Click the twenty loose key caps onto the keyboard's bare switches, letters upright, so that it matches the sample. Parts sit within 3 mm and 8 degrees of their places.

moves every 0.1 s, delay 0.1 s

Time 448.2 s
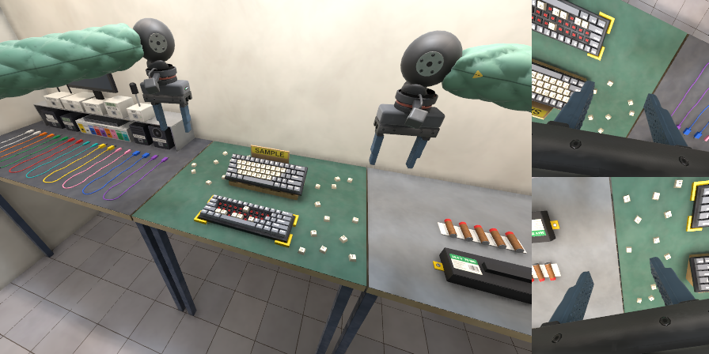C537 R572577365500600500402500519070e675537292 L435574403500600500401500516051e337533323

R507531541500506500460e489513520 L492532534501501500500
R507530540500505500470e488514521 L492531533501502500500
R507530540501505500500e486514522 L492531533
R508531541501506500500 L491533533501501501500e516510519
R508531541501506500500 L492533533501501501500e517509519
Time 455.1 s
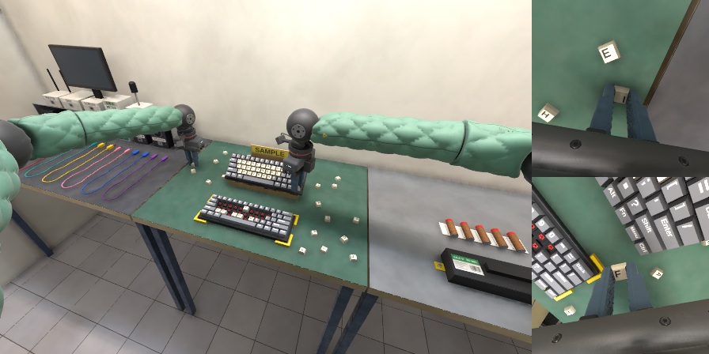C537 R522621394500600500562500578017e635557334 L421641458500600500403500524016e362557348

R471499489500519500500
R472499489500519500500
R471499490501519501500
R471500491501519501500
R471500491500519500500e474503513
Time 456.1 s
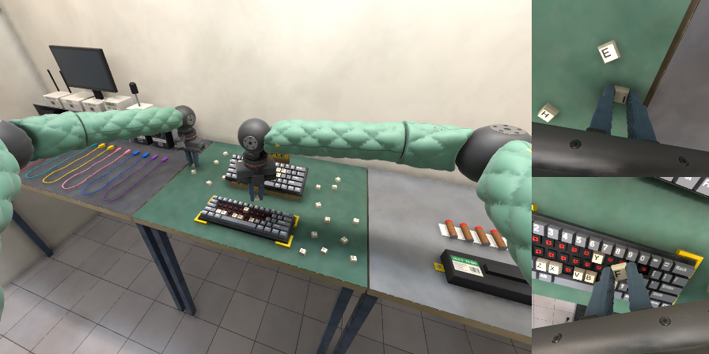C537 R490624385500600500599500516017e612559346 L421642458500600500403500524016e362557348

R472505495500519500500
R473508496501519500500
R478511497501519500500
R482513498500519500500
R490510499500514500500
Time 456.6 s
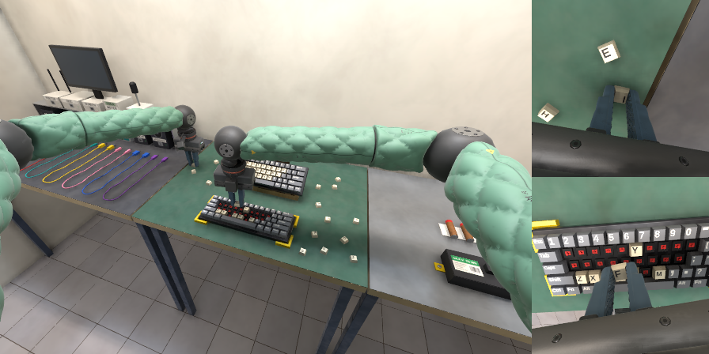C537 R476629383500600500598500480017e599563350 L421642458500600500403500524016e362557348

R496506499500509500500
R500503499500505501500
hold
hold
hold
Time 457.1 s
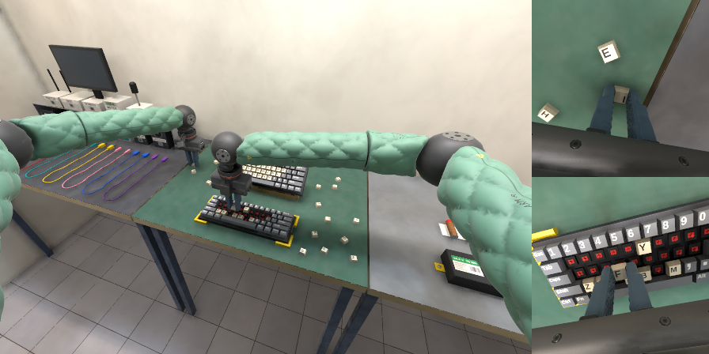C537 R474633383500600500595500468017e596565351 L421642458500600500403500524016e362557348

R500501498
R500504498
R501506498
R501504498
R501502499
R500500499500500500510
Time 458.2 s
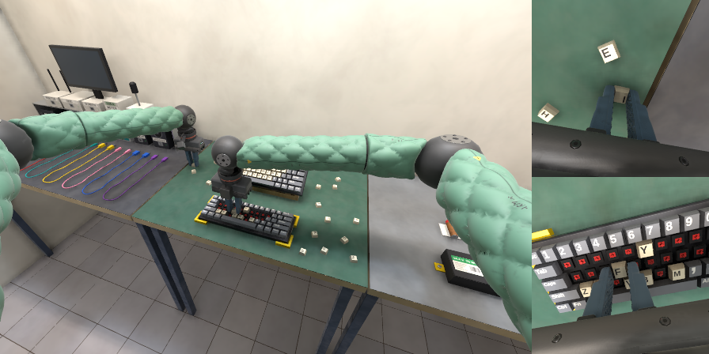C537 R474635383500600500595500468020e596567351 L421642458500600500403500524016e362557348

hold
hold
R501498499500500500481
hold
hold
hold
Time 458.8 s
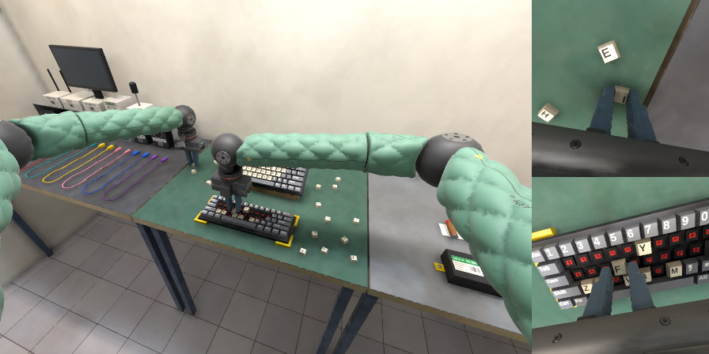C537 R474634383500600500595500468016e596566351 L421642458500600500403500524016e362557348

hold
hold
R500500499
R500502500
R500504500
R501506499
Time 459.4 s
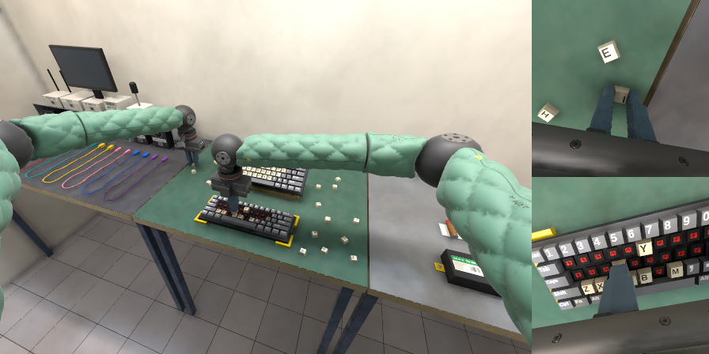C537 R474634383500600500595500468000e596567351 L421642458500600500403500524016e362557348

R501506499
hold
hold
hold
R501497499 L504489495
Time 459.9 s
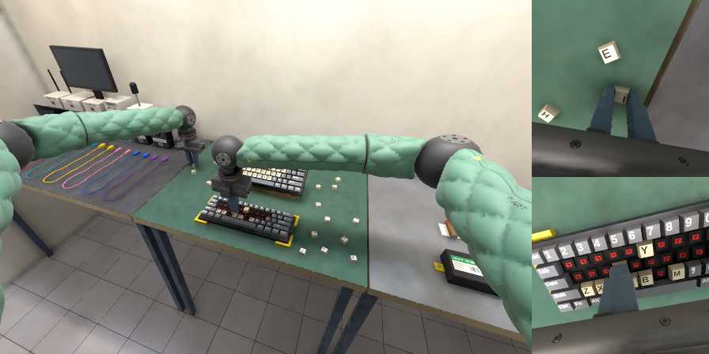C537 R474635384500600500595500468000e596567351 L421642458500600500403500524016e362558349

R502489498500499500528 L509479490
R508483498501496500500 L519472479500501500500
R516484497501492500500 L529471468
R529488496500488500500 L534476463500501500500e499493499
R539491496500484500500e530496490 L536482462e501495500
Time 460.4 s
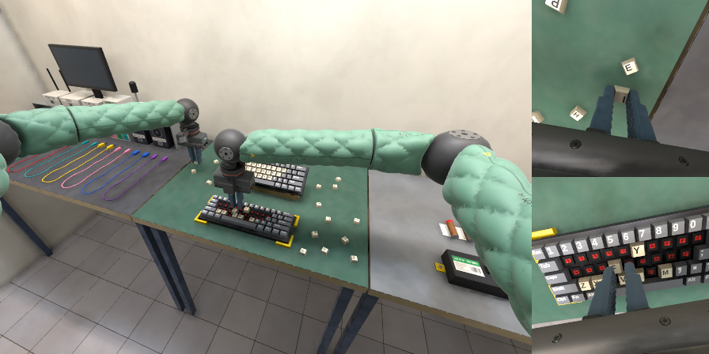C537 R478630383500600500597500474023e600564349 L429633449500600500403500525016e359554345

R544494497500482500500e535496488 L536487461499501500500e502498502
R544496497500482500500 L537489461e504498503
R544498496499482500500 L537492459499501500500e504499503
R543497496500483500500 L537493459e508499506
R544498496500482499500 L537495459500501500500e509501507
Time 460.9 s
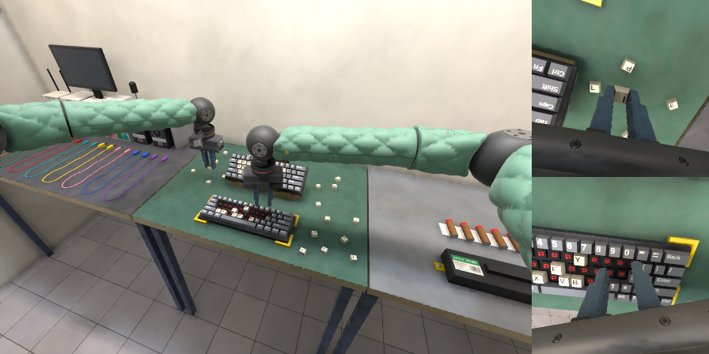C537 R500627382499600500600501506028e619560342 L448626429499600500404499527016e357549344

R544499496500482499500 L538495459500501500500e510502508
R543499497500483500500 L537496460500501499500e512499509
R544500497500483500500 L537499460499501499500
R543500496500482500500 L537500460499502500500
R543500497500482500500 L537502460
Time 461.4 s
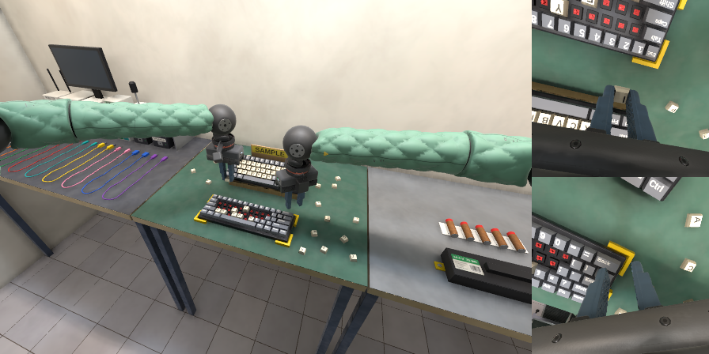C537 R523627381500600500592500539028e639559331 L468624408500600500404500528016e360547346

R544502496500482500500 L537505460500501500500e521503515
R543502496500483500500 L536507462e521504515
R544502496500483499500 L532510465500501500500e522507515
R543503496500483499500 L526513472e519509513
R542503497500482500500 L516512482
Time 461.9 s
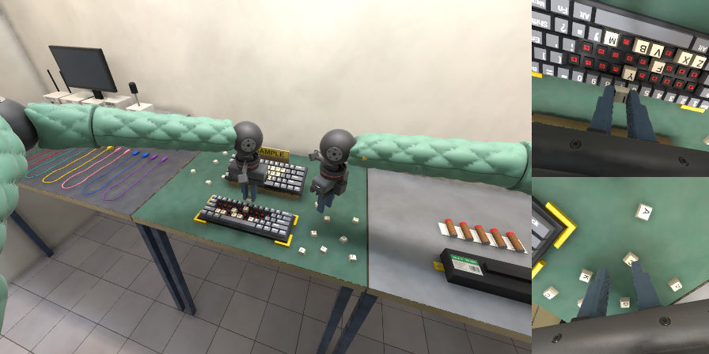C537 R547629380500600500574500568028e656559317 L487629387499600501405499530016e368549353

R542504497500482500500 L507510491
R538504497500483500500e517500479 L502505496500501499500
R532505497500483500500 L500501498
R522504498500487500500 L499499499500500500500
R512506498500491499500
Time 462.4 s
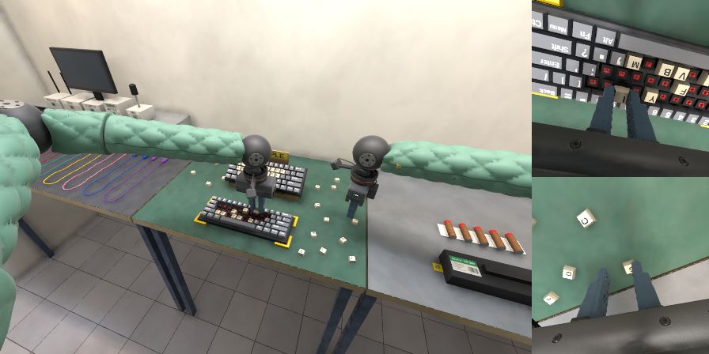C537 R568633379499600500548500588028e668561303 L492635383500600500405500532016e371552355

R505502499
R501500499500499500500
hold
hold
hold
hold
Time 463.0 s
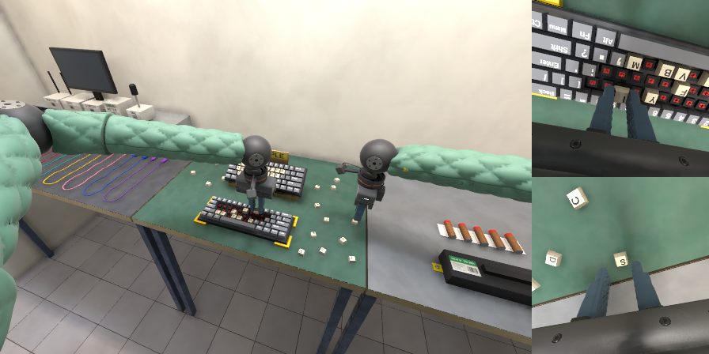C537 R571635378500600500540500591028e670561301 L492635383500600500405500531016e372552356

R498498499 L499499499
L498500499
hold
R499499500
hold
hold
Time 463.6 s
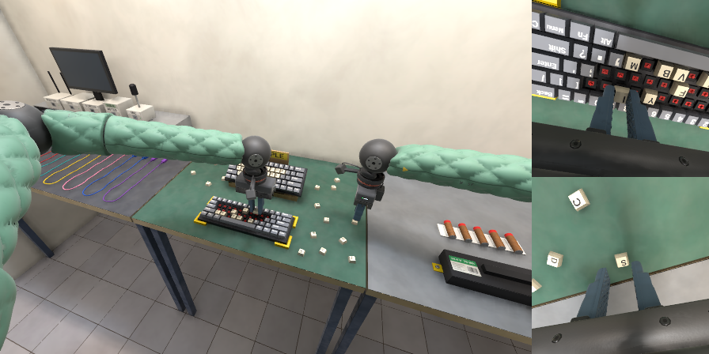C537 R571635379500600500540500591028e669561301 L491635383500600500405500531016e371552355

L500499500500501500500
L500500500
L500503500
L499505499
L499504499
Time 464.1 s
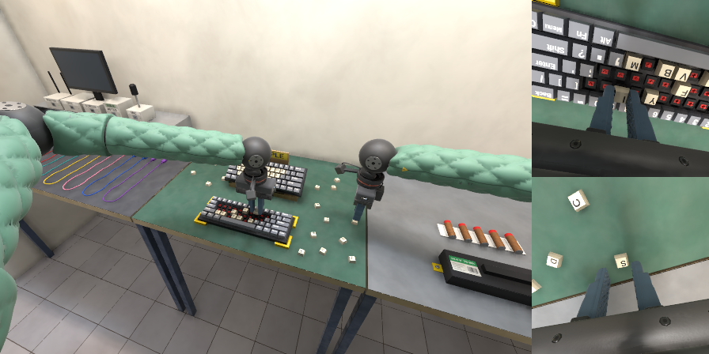C537 R571635379500600500540500591028e669561301 L492636383500600500405500532016e372552356

L500501499500500500510
L500499499500500500503
hold
L499494500
L500491499
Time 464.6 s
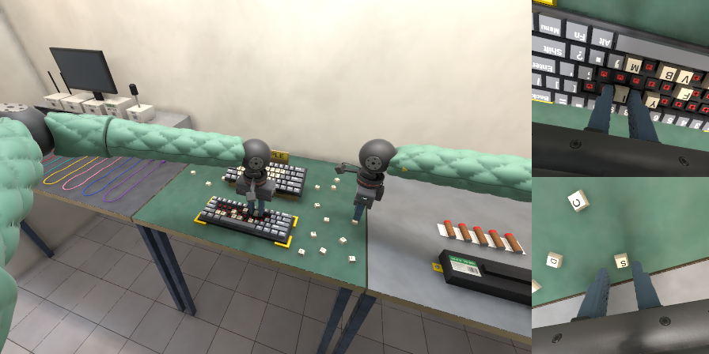C537 R571635379500600500540500591028e669561301 L491637383500600500405500532019e372553356

L500493498
hold
L499498499
hold
L499499499500500500481
R500502499
R500507499 L500499499
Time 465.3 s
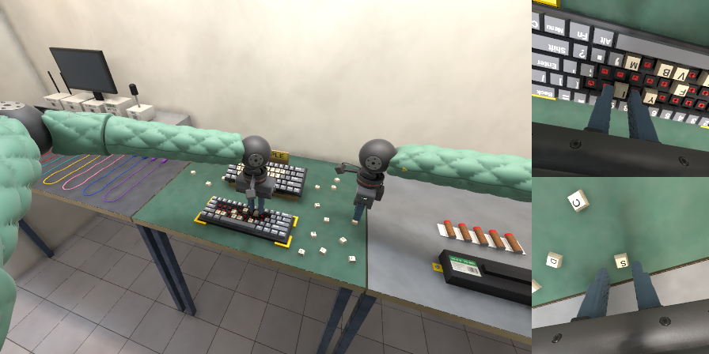C537 R571635379500600500540500591028e669561301 L491635383500600500405500532019e371552355

R500511500
R500513500
R500512500 L499501499
R500510499 L499503499
R500507499 L499505499
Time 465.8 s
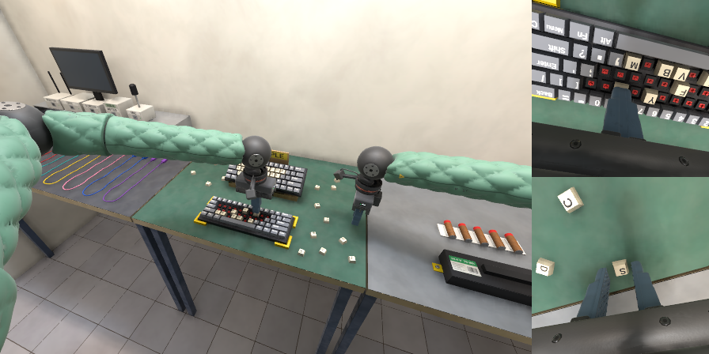C537 R571641379500600500540500591028e669564301 L491635383500600500405500532000e371552355

R499503499 L499506499
L499506499
R500499500 L499506499
R500498500500500500472
hold
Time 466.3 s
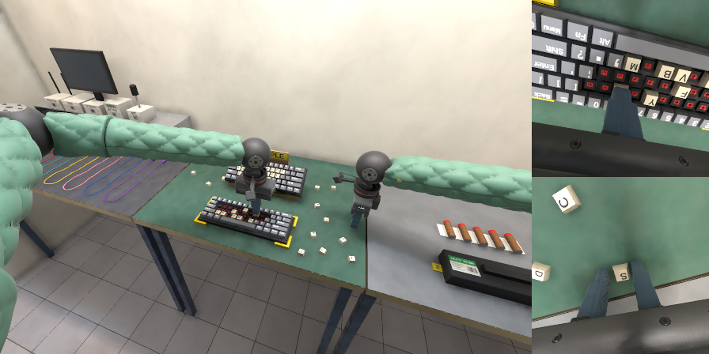C537 R571644379500600500540500591028e669566302 L491636383500600500405500532000e371553356

hold
hold
hold
hold
R494492500500496500500 L499497499
R487485501500492500500 L498489500500500500528
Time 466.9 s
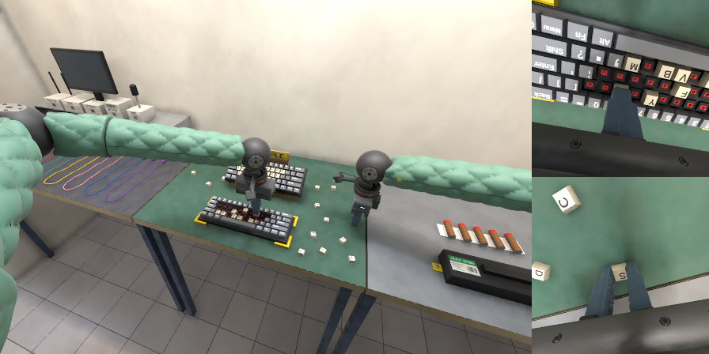C537 R571643379500600500540500592017e669566302 L491636383500600500405500532000e371553356

R474480501500487499500 L493482503500501500500e497492498
R463480501500483499500e477492529 L486480508500503500500e494491496
R457482501500481500500e473493532 L475483517501505500500e485494491
R457486502500482500500e473497529 L467486526500506500500e482496488
R455489502500482500500e470501531 L464489532500507500500
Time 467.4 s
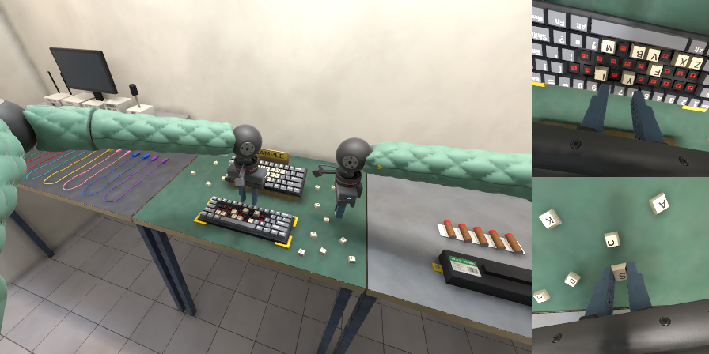C537 R554634380500600500512500599017e661561312 L484629389500600500407500537028e367549352

R455490503500482500500e468501531 L465491535500507500500
R456492503500482501500e468500529 L467493536500506500500
R456492503500481501500e466498529 L469494537500506500500
R456493502500481500500e464501528 L470495539501507500500e499503499
R456493502501482500500e465501526 L473495540501507500500
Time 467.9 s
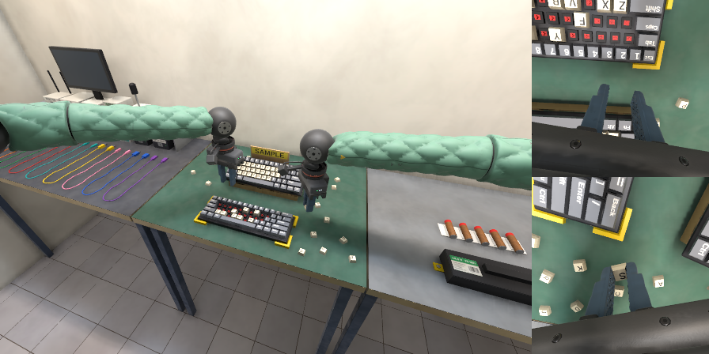C537 R530629382500600500477500597017e645558327 L465624408500600499413501549028e358547345

R457494503501482501500 L476495541501506500500
R458496502500482501500 L478499541500506501500
R457495503500482500500 L480498543501507501500e515504512
R457497502500482500500 L481500543501507500500e517502513
R456497502500482500500 L482501545501507500500
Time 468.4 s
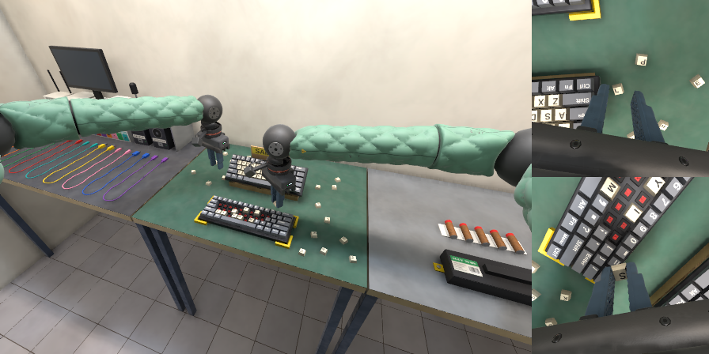C537 R506628383500600500445500584017e626558339 L452624432500600500420500560028e359549346

R455499502500482501500 L485504546501506501500
R456498503501482501500 L489506546501506501500
R456501502501482500500 L491509545501507500500e534513523
R456502502501482500500 L494512539501507500500e534512521
R458504502500482500500 L497515530501506500500
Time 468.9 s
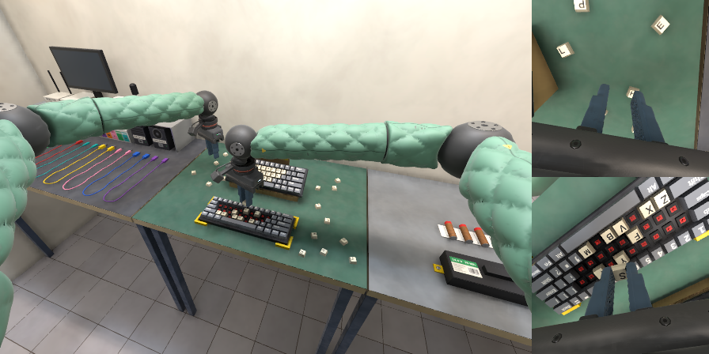C537 R481629385500600500420500560017e604559348 L444629457500600499428501569028e370553353

R463508501500481500500 L499515518501505501500
R470508501501482501500 L501509507501503501500
R482510500501487501500 L502505500
R492508499500491500500
R498504499
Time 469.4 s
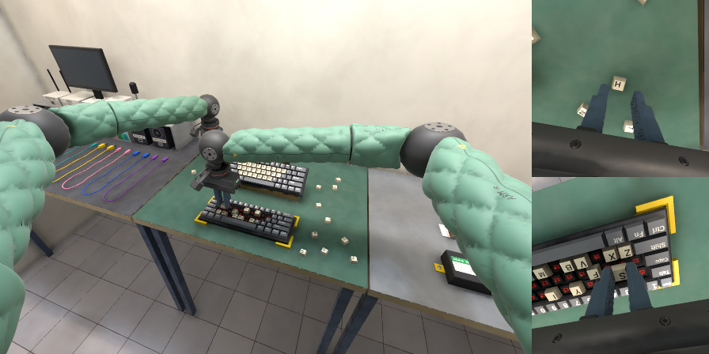C537 R466633386500600500406500534017e587561353 L444635464500600500432500574028e377555357

hold
hold
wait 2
R501498499
R502498499 L502497499
R502498498
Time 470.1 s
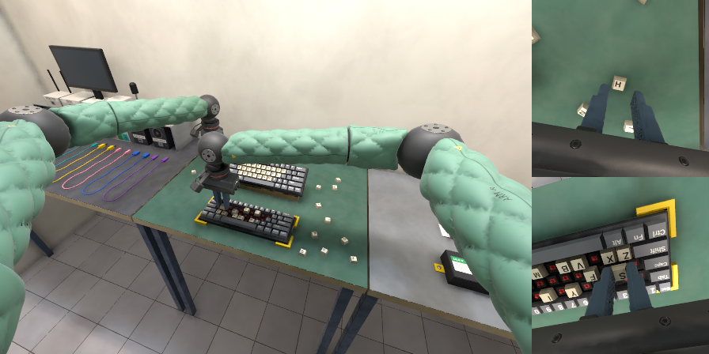C537 R465634386500600500405500532017e586562353 L444635464500600500432500574028e377555357

hold
R501498499
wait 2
R501500500
R501501500
R500503500
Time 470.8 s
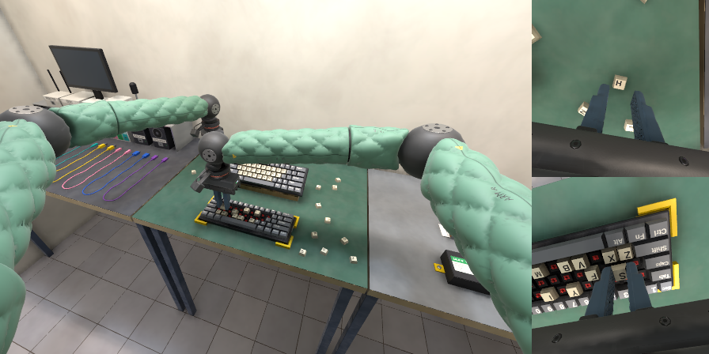C537 R465634386500600500405500532017e586562353 L444634464500600500432500574028e378555358

R500505499
R501504499
R501501499500500500510
R501499499500500500503
hold
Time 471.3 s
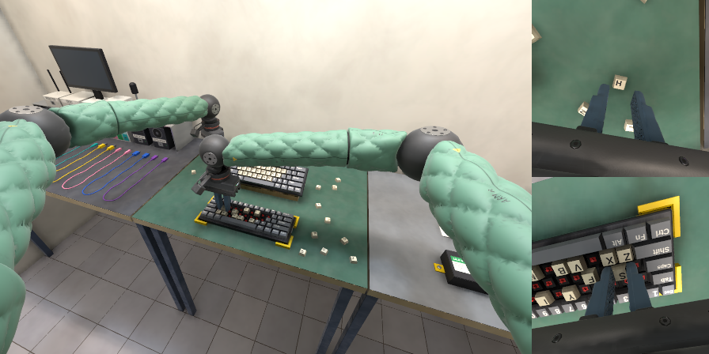C537 R465637386500600500405500532018e586564353 L444634464500600500432500574028e378555357

R501494499
R501490498
R500492498
R500496499
hold
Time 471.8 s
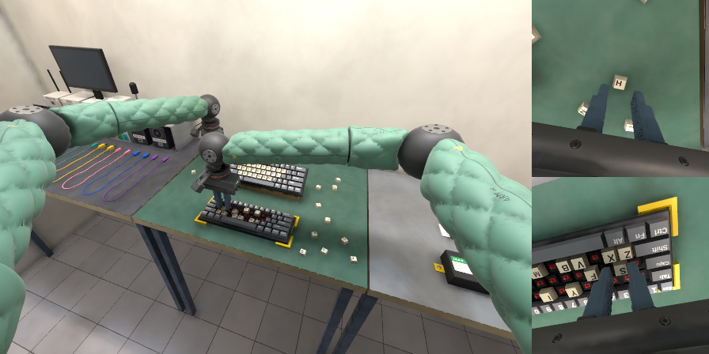C537 R465635386500600500405500532020e586562353 L444634464500600500432500574028e377555358

hold
R501498499501500501481 L501502498500501500500
L500506498
R501499498500500500500 L500510498
L500511498
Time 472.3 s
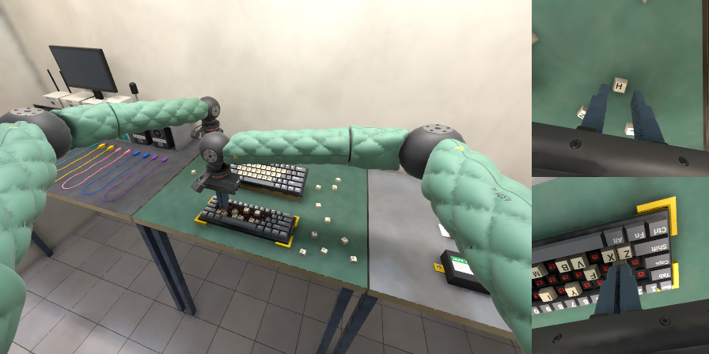C537 R465634386500600500405499532000e587562353 L444637464500600500433500574028e377556358

R500500499 L501512498
R501502499 L501510498
R501505499 L501506499e512507506
R501506499 L500502499
hold
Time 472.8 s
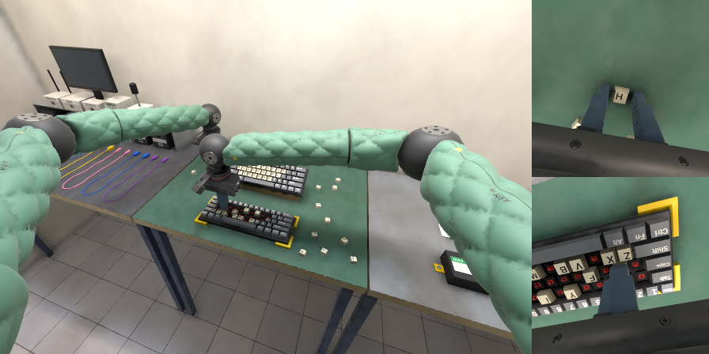C537 R465636386500600500405500532000e586564353 L444643464500600500433500574028e378559358

R501505499
hold
L501498500500500500472
L501498499
hold
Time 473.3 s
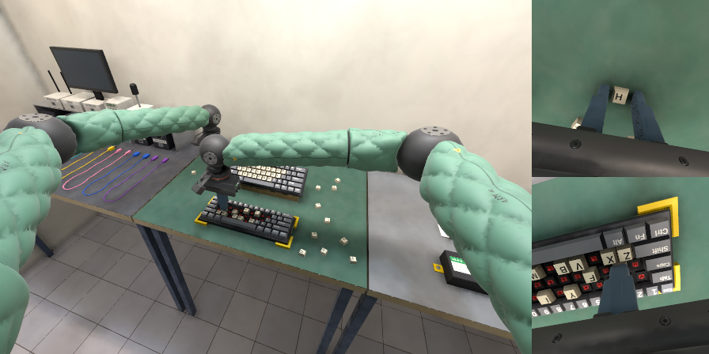C537 R465636387500600500405500532000e586564353 L444644464500600500433500574018e378559359

hold
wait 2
R501497499 L500493498500504500500
R502488499500500500528 L500487495500509500500
R508481501500503500500 L501483487500514500500
R517478503501507500500 L501481480500517500500
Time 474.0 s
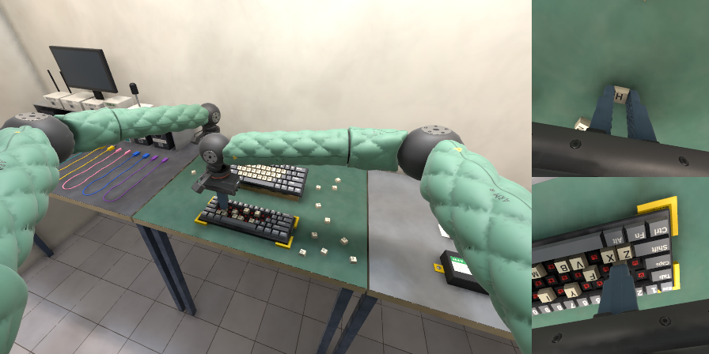C537 R466635386500600500405500532000e586563353 L444641463500600500438500579016e377558357

R530478507501512500500 L502483476500519500500
R541478512500515500500 L502486475500519500500e491498496
R547480515499516500500e516498497 L503490475500519500500e492497495
R548483516500516500500e533496490 L503491475500519500500
R548485515501516501500 L504493474499519500500
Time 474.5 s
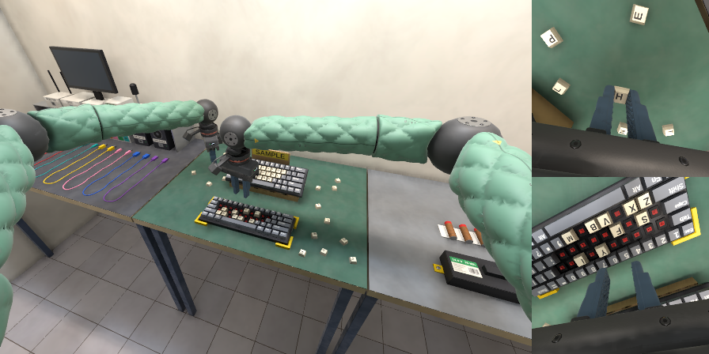C537 R482624392501600500415501552028e601557350 L445634451500600501469499595016e368554352

R549485515500517500500 L505492473499519500500
R549487514500517500500 L506493473500520500500
R548489514500516500500 L506494474500519500500
R550490515500516500500 L507494473500519500500e496499497
R550491516500516500500 L507494474500519500500
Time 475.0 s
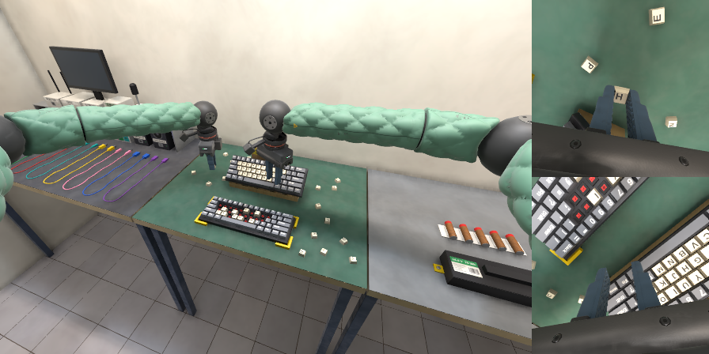C537 R508617401500600500435500576028e620553342 L447632438500600500505500600016e360553347

R549494515500516500500 L508495474499519500500
R550496516500517500500e520499488 L509497473499520500500
R550498516500516500500e519501488 L510497474500519500500e501502501
R550500516500516500500e517505489 L510496475500519500500
R548505515500516500500 L511495476500519500500e501500501
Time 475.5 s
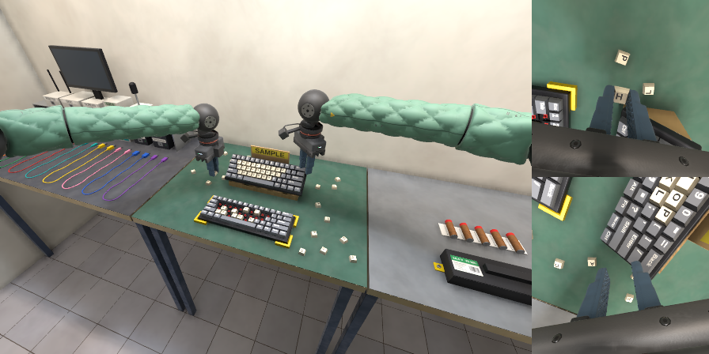C537 R535614411500600500461500592028e636551333 L451629424500600500541500591016e355551343

R548511514500516499500 L511498475499519500500e502502502
R544517513501516499500 L512496476500519500500e502500502
R540527511500516500500e508521495 L512499475500519500500e504502503
R529531509500516500500e503524498 L513498476500519500500e505501504
R520532506500516500500 L514498476500519500500e506504505
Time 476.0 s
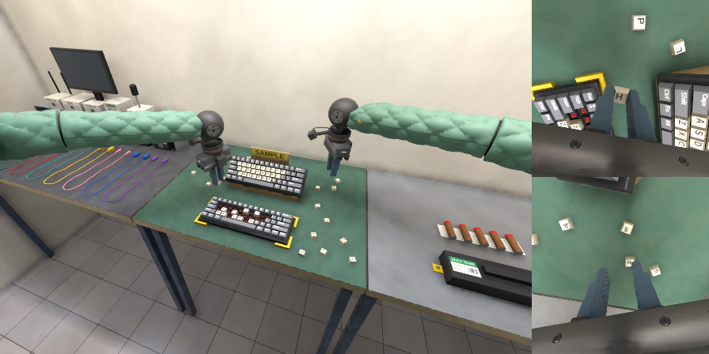C537 R559623419500600500491500600028e645555326 L457629411500600500571500571016e353551342

R509524502501512500500 L515497476500519500500e507504506
R503515499501508500500 L514499476500519500500e507503506
R500506499 L515499477500519500500e509501507
R500501499500501500500 L516499478499519500500
L517499478499519500500
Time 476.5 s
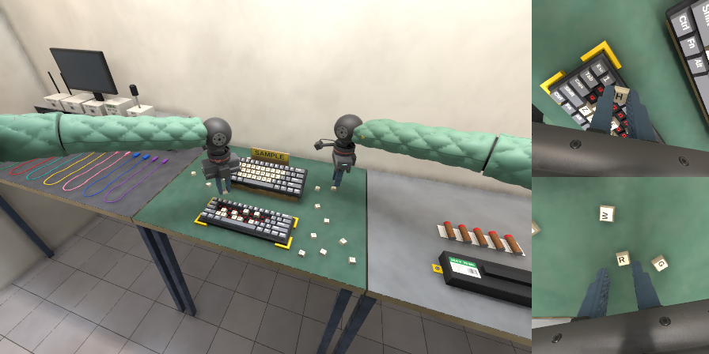C537 R564635421500600500510500599028e646561325 L465629399500600501591500541016e354551342

L518499479500520500500
L518502479500520500500
L519502479500519500500
L519502480500519500500
L519504481500519500500e516502512
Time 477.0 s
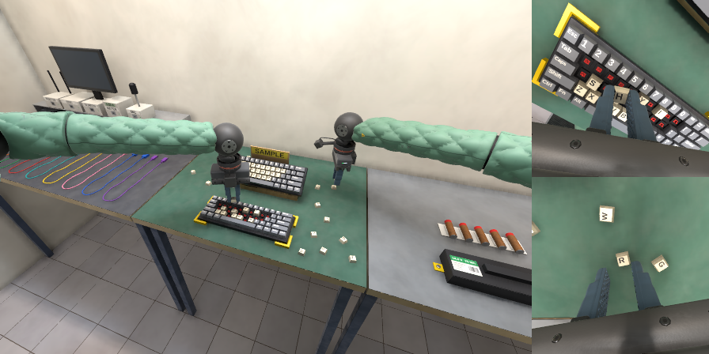C537 R564634421500600500510500599028e646561325 L474629388500600500600500505016e357551345

L518506484500519500500
L514507488500518500500
L509507492500514500500
R500498499 L504505496500509500500
L501502498500505500500
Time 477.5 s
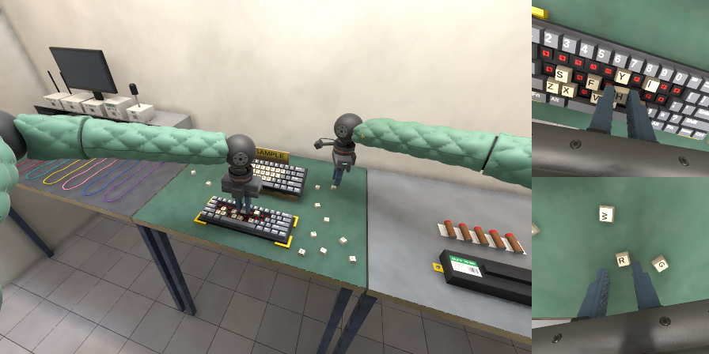C537 R564635421500600500510500599028e646561325 L482634381500600500596500472016e363553349

hold
hold
L500498498
L500498497
L501499498
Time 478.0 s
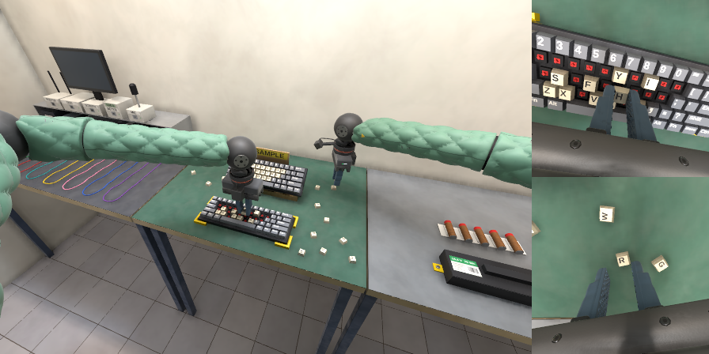C537 R564635421500600500510500599028e646561325 L482634380500600500595500468016e363553349

L501501499
L500503499
L500504499
L500503499
L500501499500500500510
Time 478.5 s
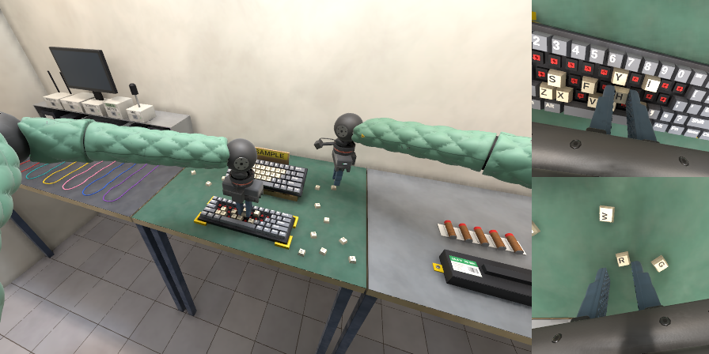C537 R564635421500600500510500599028e646561325 L482636380500600500595500468016e363554349

L500500498500500500503
L501498498
L501495499
L501492500
L500493500
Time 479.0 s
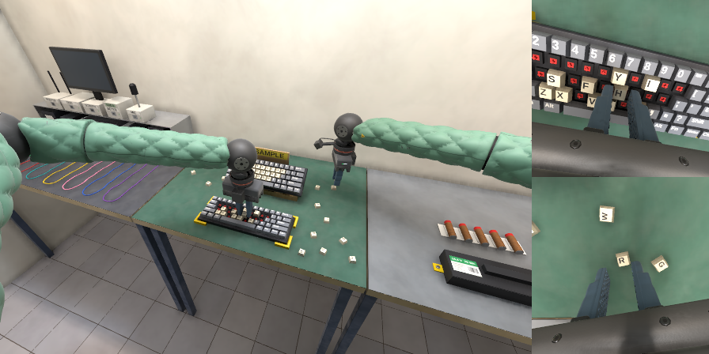C537 R564635421500600500510500599028e646561325 L482636380500600500595500468019e363554349

hold
hold
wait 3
R500502500 L501498499500500500481
R500507501
R500511501
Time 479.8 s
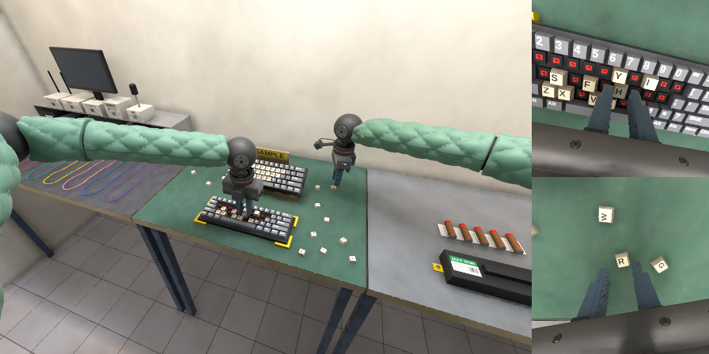C537 R564636421500600500510500599028e646561326 L482635380500600500595500468019e363554349

R501512501 L500499499
R501512500 L500501499
R501511500 L501503499
R501507499 L501505499e506502504
R500503499 L500506498
